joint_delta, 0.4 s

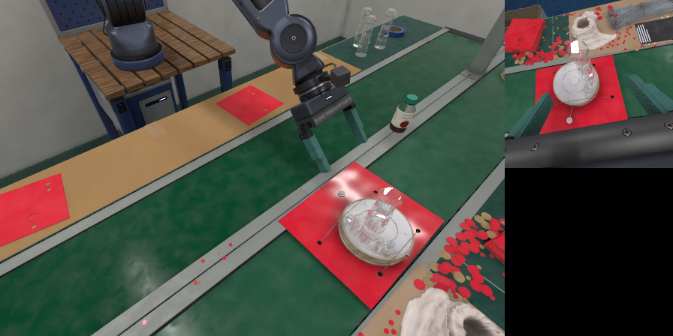R joints 9 40 18 90 120 -11 52, 1088 -37 1004, 71 3 -71, 5 -100 1, 110. Camera 1282 -425 1388, -52 43 -74, 63 77 0

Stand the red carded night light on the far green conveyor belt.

R445532451433517503519500
